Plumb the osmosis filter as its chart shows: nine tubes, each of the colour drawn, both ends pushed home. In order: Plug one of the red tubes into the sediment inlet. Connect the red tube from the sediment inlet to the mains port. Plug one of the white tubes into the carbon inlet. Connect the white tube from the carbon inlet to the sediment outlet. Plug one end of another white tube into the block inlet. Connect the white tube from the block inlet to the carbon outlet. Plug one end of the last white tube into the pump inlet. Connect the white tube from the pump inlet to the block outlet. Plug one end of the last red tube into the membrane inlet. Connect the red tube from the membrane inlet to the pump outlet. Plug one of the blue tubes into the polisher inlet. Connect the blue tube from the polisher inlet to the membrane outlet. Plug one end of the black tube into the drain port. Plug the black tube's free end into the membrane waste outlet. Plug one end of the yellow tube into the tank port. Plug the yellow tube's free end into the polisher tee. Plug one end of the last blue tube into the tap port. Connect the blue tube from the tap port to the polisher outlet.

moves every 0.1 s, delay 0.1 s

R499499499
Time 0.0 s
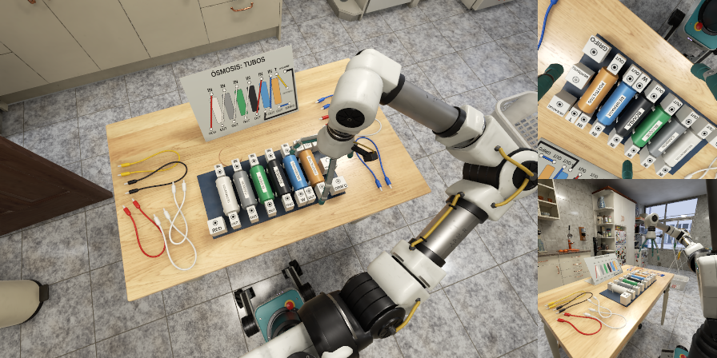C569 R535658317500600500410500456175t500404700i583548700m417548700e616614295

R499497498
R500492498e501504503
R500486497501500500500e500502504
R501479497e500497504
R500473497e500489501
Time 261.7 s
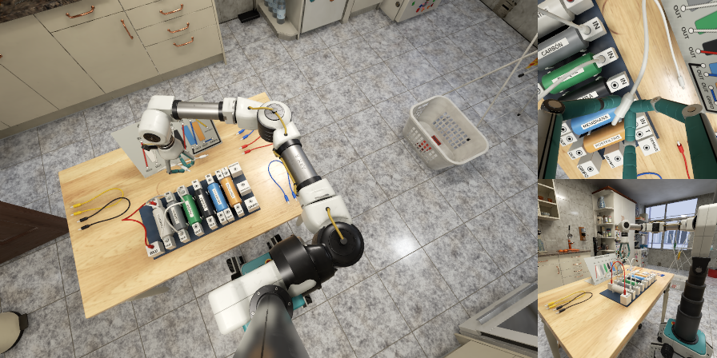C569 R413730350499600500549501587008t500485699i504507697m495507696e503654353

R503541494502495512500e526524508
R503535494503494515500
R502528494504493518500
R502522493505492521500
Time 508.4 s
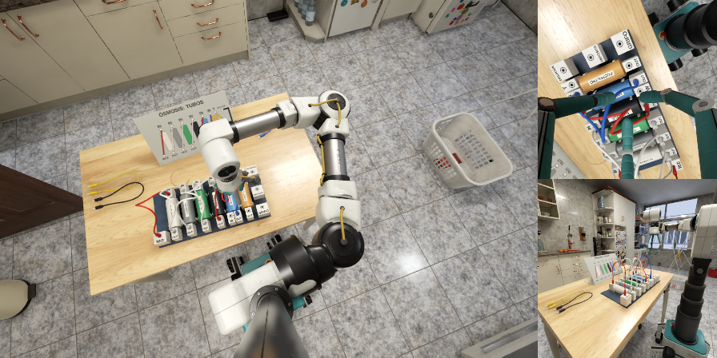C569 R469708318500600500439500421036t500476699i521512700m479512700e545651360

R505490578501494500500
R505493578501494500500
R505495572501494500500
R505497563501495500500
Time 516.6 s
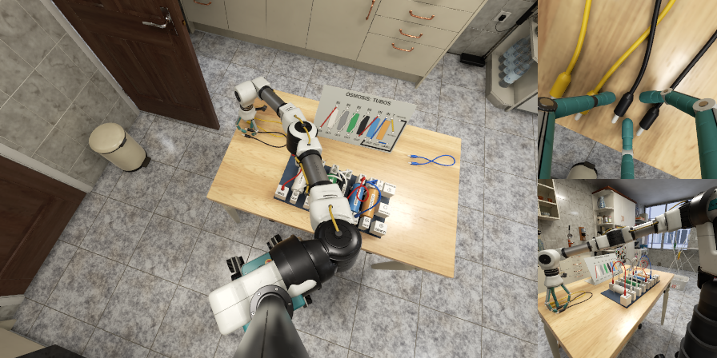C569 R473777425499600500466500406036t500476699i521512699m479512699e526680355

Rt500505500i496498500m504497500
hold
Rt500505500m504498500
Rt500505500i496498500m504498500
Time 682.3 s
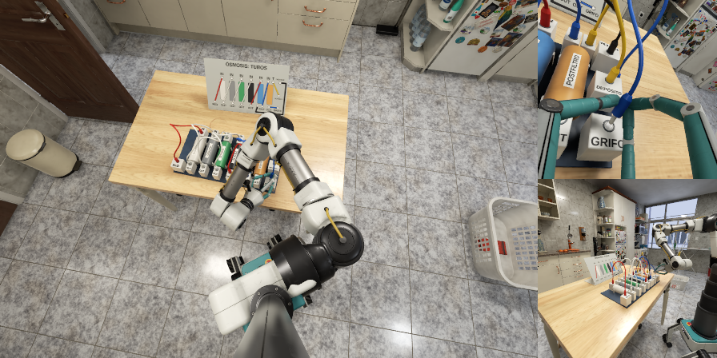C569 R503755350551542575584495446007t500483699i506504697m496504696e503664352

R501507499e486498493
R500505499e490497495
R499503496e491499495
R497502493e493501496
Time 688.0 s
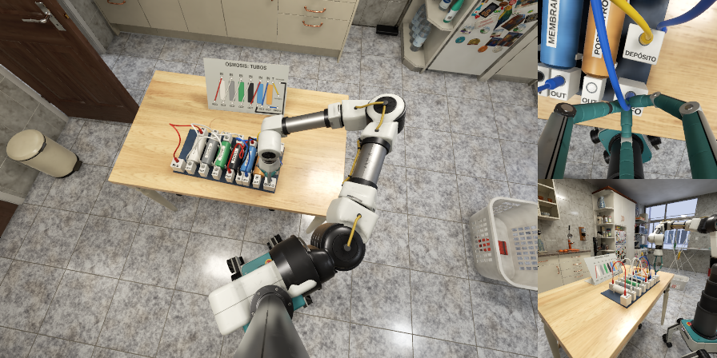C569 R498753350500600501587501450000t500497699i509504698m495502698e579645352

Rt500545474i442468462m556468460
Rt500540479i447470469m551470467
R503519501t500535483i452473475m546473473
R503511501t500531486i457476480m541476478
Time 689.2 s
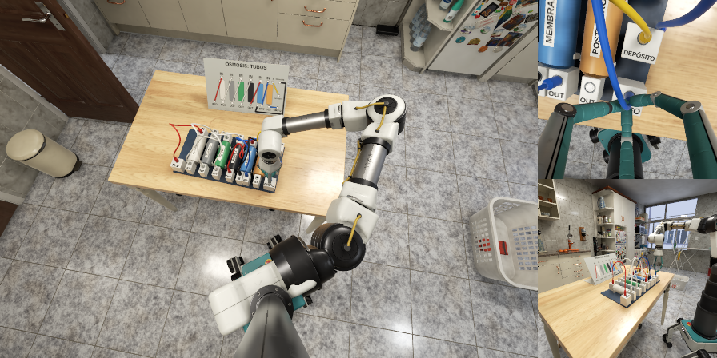C569 R499753349500600501587500450000t500496699i510504699m495502699e580644351

R500497500t500522490i469485487m529484486
R500495500t500524490i468484487m530484485
Rt500525489i466484486m531483484
R500500500t500526488i465483485m533482483
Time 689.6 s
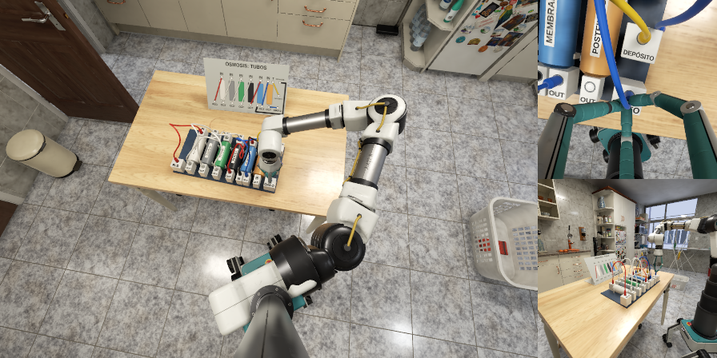C569 R499752349500600501587500450001t500495700i511503699m496501700e580644350

R499505500t500527487i464482483m534482481
R499506500t500528486i463482482m535481480
R499502500t500529486i461481481m536481479
R500500500t500526488i465483484m533483482
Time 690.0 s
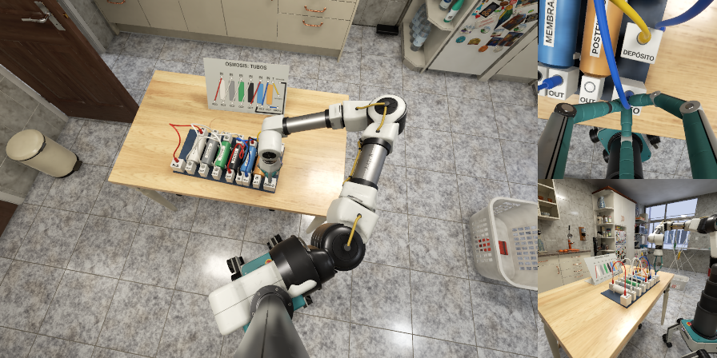C569 R499752349500600501587500450001t500495700i511503699m496501700e580644350

Rt500512493i479491492m517491491
Rt500497498i495500499m499502498
Rt500492500i501504501m493506500
Rt500491501i502505501m492507501
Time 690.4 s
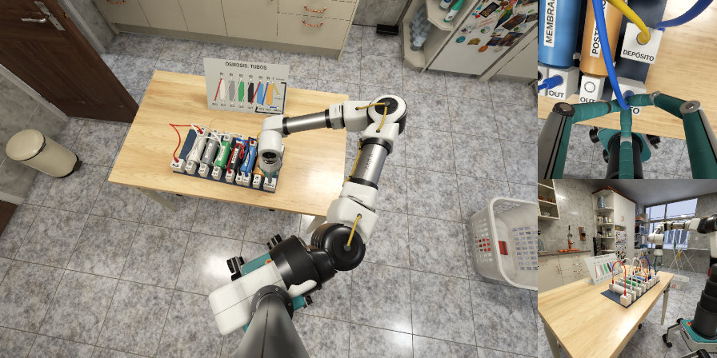C569 R499752349500600501587500450002t500494699i510503699m495501699e580644350

Rt500493501i503505501m493507501
Rt500498500i502502500m497502500
Rt500501500
R499495497t500495500i505502500m496502500
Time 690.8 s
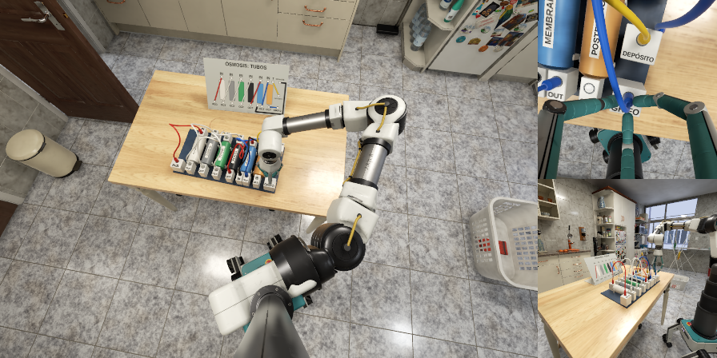C569 R499753349500600501587500450017t500485700i512508699m487508699e580644350

R499488495t500490500i509504500m492504500
R500480491500499500500i508504500
R502474484500497500500e509487494
R505473478500492500500t500501500i500500501m500500501e514488492
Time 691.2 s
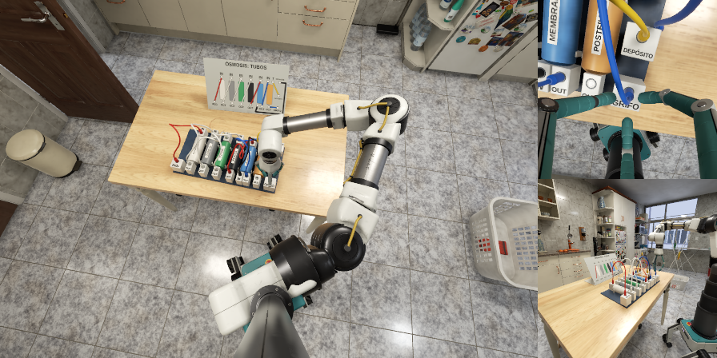C569 R499749347500600501587500451034t500476700i520512699m480512699e581643349

R510474471500485500500i499499500m501500500e518490489
R516479470500476500500i498499500m502499500e524496486
R522484472500467499500t500510497i488493496m512493496e527499484
R525489479500461499500t500502500i498499500m501499500e533502481
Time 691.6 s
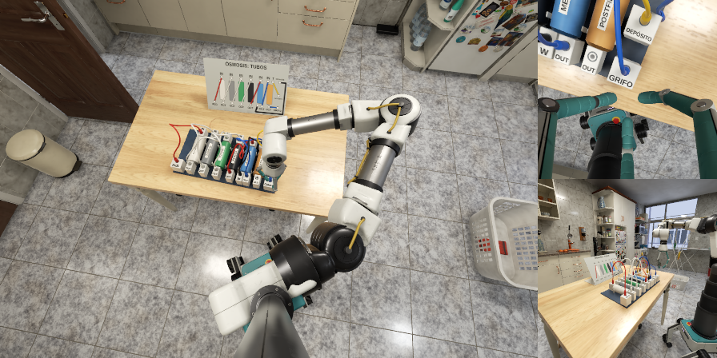C569 R503741338499600501595501468031t500478700i519511700m481511700e585640346

R527494485500457499500t500507498i491495497m509495497e533505479
R527497492499455500500t500496502i505503502m495503502e536509475
R527498497499454500500t500497501e534508474
R526499500500454500500
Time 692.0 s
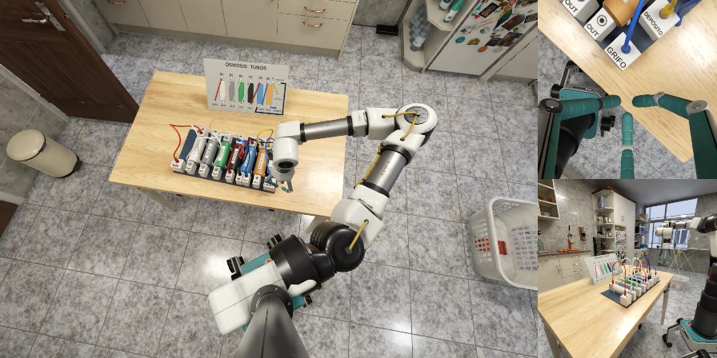C569 R512740335499600501599501517020t500482699i514508698m486508698e595641341

R526498501500454500500
R525499502500453500500
R525500505500453499500t500501500
R523500509500453499500
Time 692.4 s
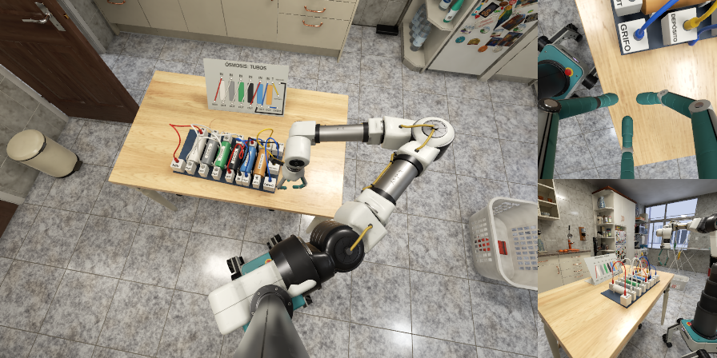C569 R520740335499600500576501565028t500480700i518510700m482510700e605645332

R522501513501454500500
R521502516500454500500
R520502518500454500500
R520502520500454500500
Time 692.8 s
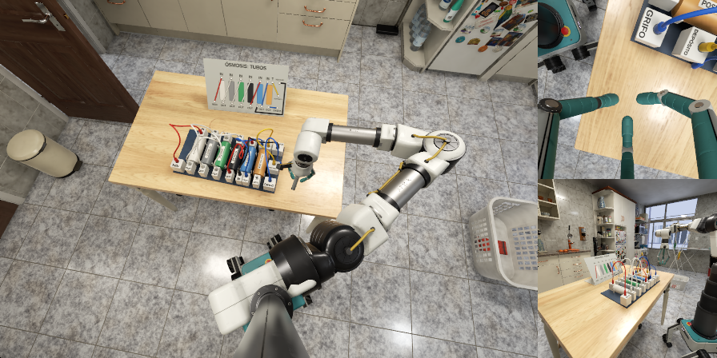C569 R528740340499600500532501595027t500481700i518510700m482510700e613649324

R520503521501454500500
R519502520501456500500
R517502517501460499500
R513501514500468499500
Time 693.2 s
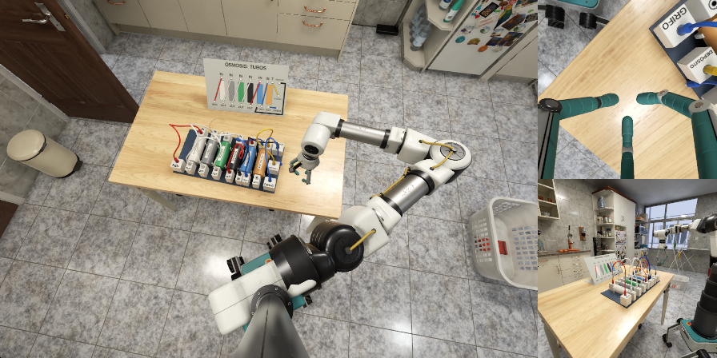C569 R534742347499600499481500598027t500481700i518510700m482510700e617652319

R509501510500476499500
R505500506500485500500
hold
hold
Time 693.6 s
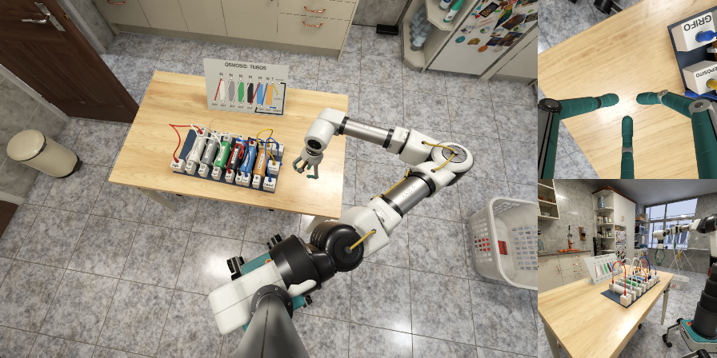C569 R538742351500600499456501590027t500481700i518510700m482510700e618652317

R500499499501499500500
hold
hold
R498499501499508500500
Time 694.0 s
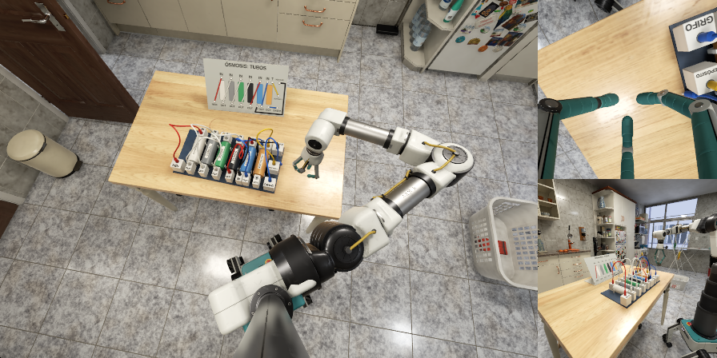C569 R538742351499600500454500589027t500481700i518510700m482510700e618652317

R497500505499516500500
R496501509498526500500
R496502512498532501500
R496503514498537501500
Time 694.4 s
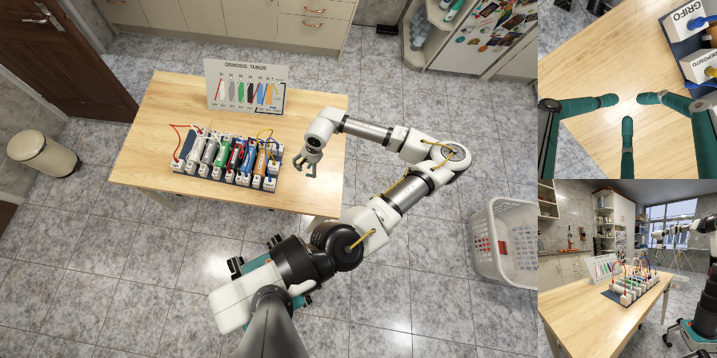C569 R537743353499600498472502596027t500481700i518510700m482510700e617652318

R497503515498540501500
R496503515498541501500
R496503516498541501500
R495503515497541501500
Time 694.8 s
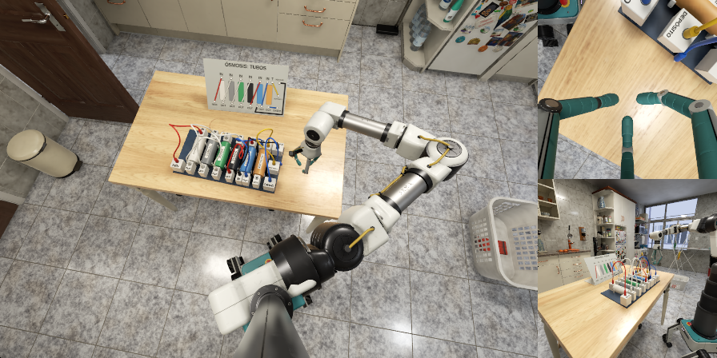C569 R536744358497600496518504598027t500481700i518510700m482510700e615652320

R495503515497542501500t500502500i497499500m503498500
R493504515496542501500t500508498i490494497m510494497
R491506515495541501500t500502500i498499500m502499500e492498511
R487507515493541501500e489496515
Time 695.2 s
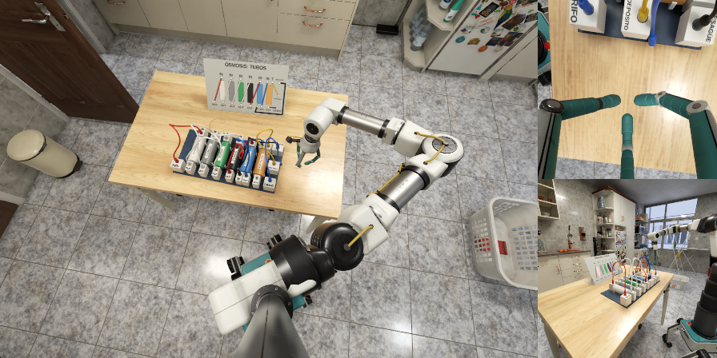C569 R534746364493600494561509578015t500485699i512507698m488507698e613652323

R484509515492540501500
R482509515491540501500
R481510515490540501500
R480511514489540502500
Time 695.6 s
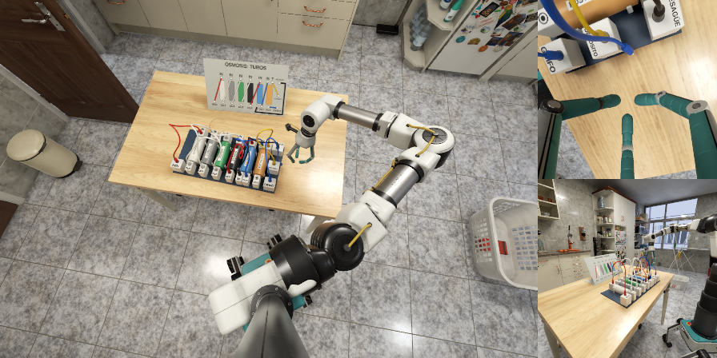C569 R529749369488599489590515541021t500483699i515509700m485509699e608650329

R480511514489540502500
R480512514489540502500
R480511514490539502500e488505511
R482510512491536502500e490503509
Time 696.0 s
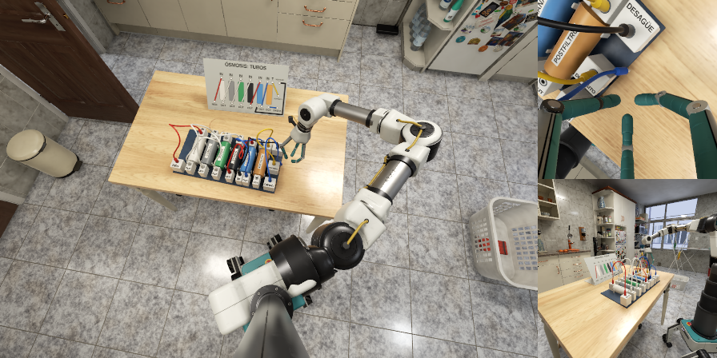C569 R522753373480596483598520494021t500483699i515509700m485509699e603651334

R484508510492531502500
R489506507494523501500
R492504505496516501500
R495502502498509501500
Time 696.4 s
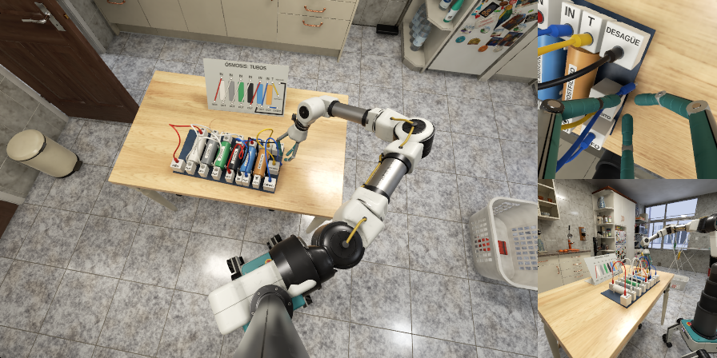C569 R516756377472594482589519460021t500483699i515509700m485509700e600653337

R497500500
hold
hold
R496501496
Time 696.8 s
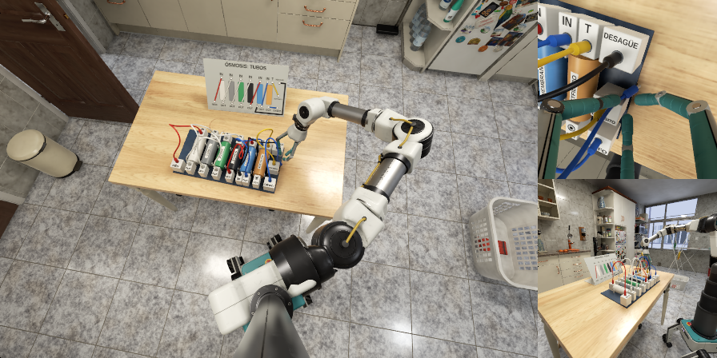C569 R515757378470594483587519454021t500483699i515509700m485509700e600653337

R491504494
R487507492
R485508491500500499500
R486507491
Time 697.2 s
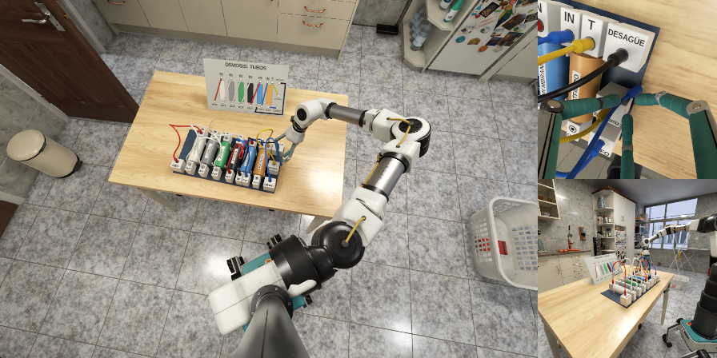C569 R513759376470594483587519455021t500483699i515509700m485509700e599653338

R487505491
R490503493
R493501495
hold
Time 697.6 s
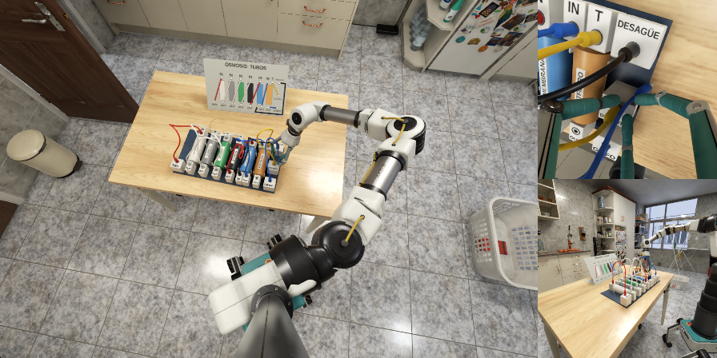C569 R509761374471594482587518454021t500483699i515509700m485509700e596654340

hold
hold
Rt500505500i496497500m504497500
hold
Rt500505500i495497500m504497500
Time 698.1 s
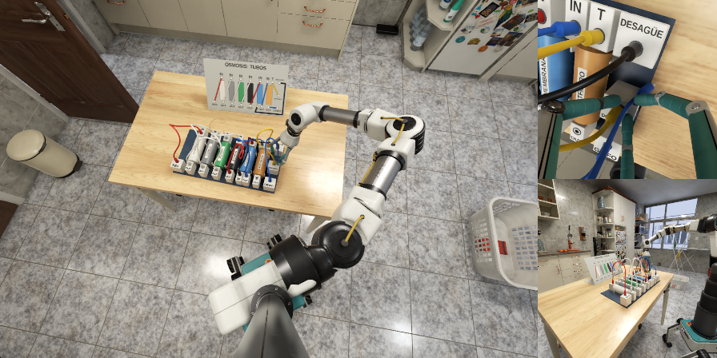C569 R508761374471594483587518454017t500486700i513508700m487508700e596654340

Rt500505500i495498500m505498500
Rt500505500i495498500m505498500
Rt500505500i495497500m505498500
Rt500505500i495497500m504497500
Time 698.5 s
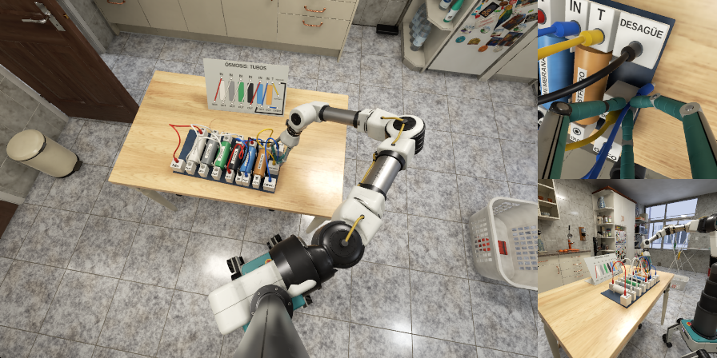C569 R508761374471594483587518454006t500491700i509505700m492505700e596654340

Rt500506500i494496499m505497500
Rt500507499i493496498m506496499
Rt500502499i492495498m507496499
Rt500507497i491495496m507495497
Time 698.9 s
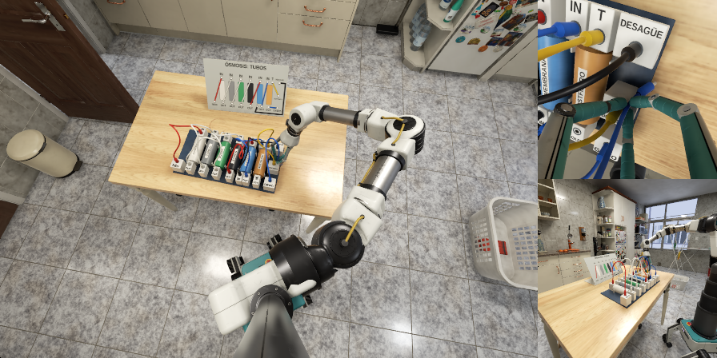C569 R508761374471594483587518454004t500493701i509505701m493505701e596654340

Rt500514495i484490493m515491493
Rt500521492i476487488m522487489
Rt500522491i474486487m524486488
Rt500521491
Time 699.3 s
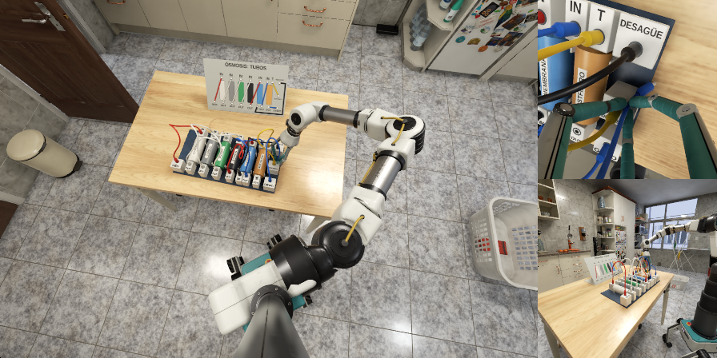C569 R508761374471594483587518454003t500493701i508505701m493505701e596654340

hold
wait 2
R501494498
R503488499
R506481499
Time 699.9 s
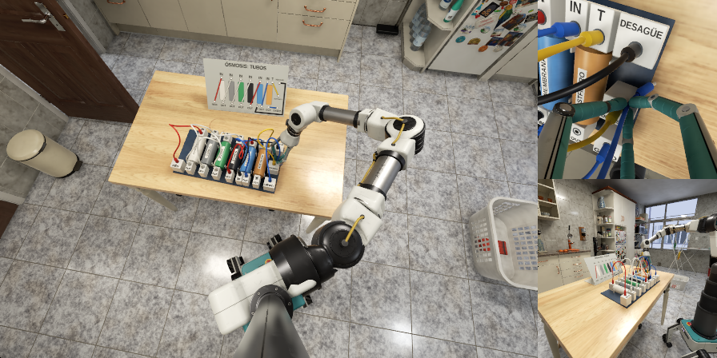C569 R508761374471594483587518454003t500493700i508505701m493504701e596654340

R508476500501501500500i475485487
R509472499502501498500
R508468498502501496500
R508466496503501495500e509487493
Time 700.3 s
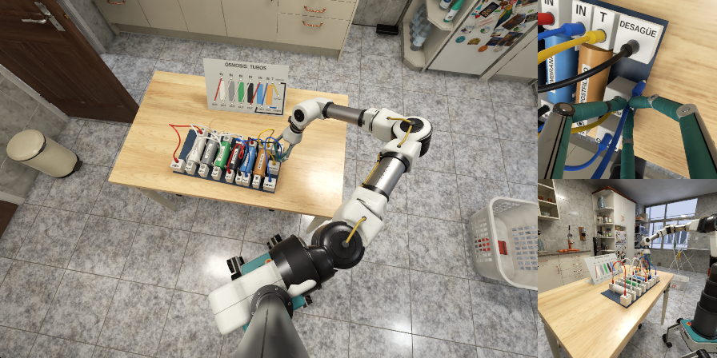C569 R511754374471594484587519454003t500493700i508505701m493505700e599652337

R506467495503501494500e508486493
R506473495503500495500
R504480496502500496500
R502488497501500497500
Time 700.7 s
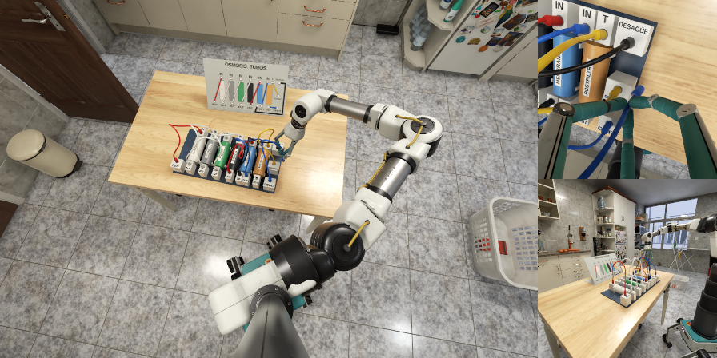C569 R514743374476596488587515454003t500493700i507505701m493505700e602648335

hold
hold
hold
hold
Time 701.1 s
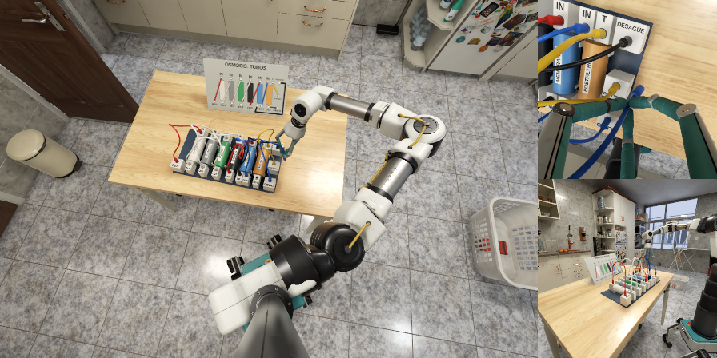C569 R515741373479597488588513454003t500493700i507505701m493505700e602646335

hold
hold
R499499499
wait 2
R497493492501497498500
R494486485503492495500
R490480477505486492500
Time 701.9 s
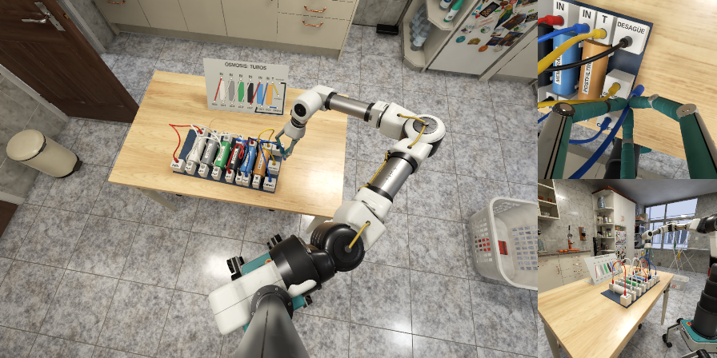C569 R515741373479597488588513454003t500493700i507505701m493505700e602646335

R486479473506481491500
R483481473507475492500
R480485475507470493500
R478489479506464494500e478485515
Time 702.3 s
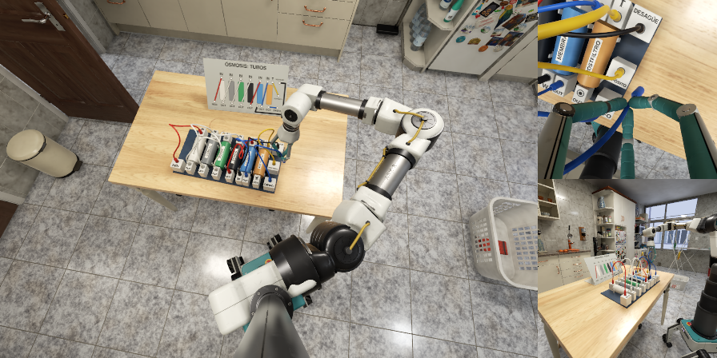C569 R511735365490599492596507473003t500493700i507505701m493505700e598642338

R477493482506460496500e475486515
R477496484505458497500
R479498486504458498500
R481499488503457499500
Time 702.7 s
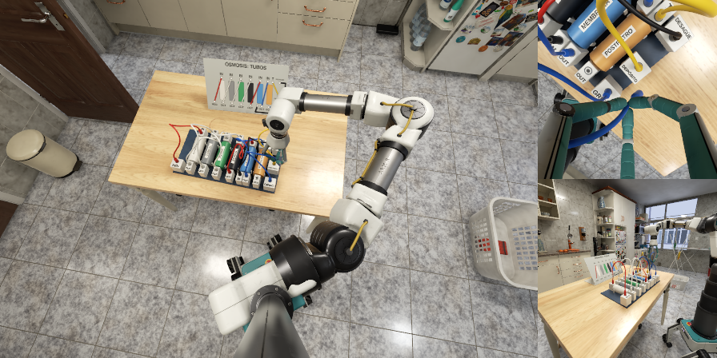C569 R505732360498600497599502517003t500493700i507505701m493505700e590637343

R483500491502457500500
R484501492501457501500
R486501493501457501500e489500505
R486501493501457501500e489500505
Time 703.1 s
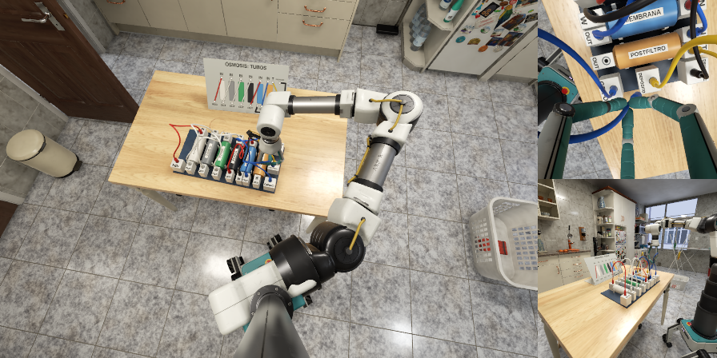C569 R498733357500600499574500567003t500493700i507505701m493504700e583637347

R486501494500456500500e489500506
R487502494500456500500e490501505
R487503495500456500500
R487505495500457501500
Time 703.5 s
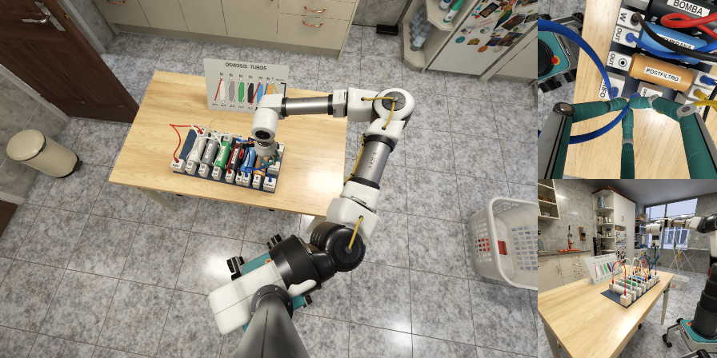C569 R494734355500600500538500592003t500493700i507505701m493504700e579637349

R487506496500457500500
R487508496500457500500
R488509497500458500500e490503505
R489509497500461500500
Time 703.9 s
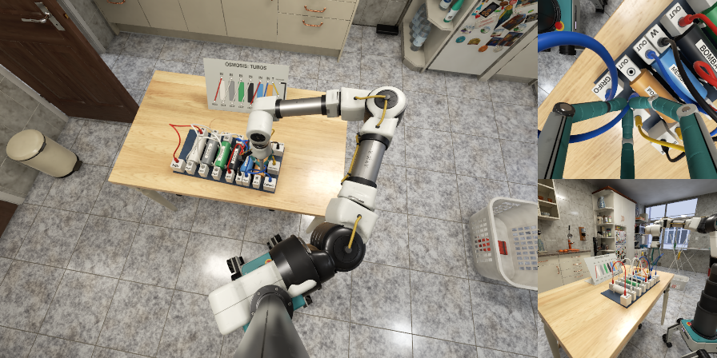C569 R490736354500600500489500599003t500493700i507505701m493504700e575638351

R491508497500466500500
R493506498500474500500
R494504498500481500500
hold
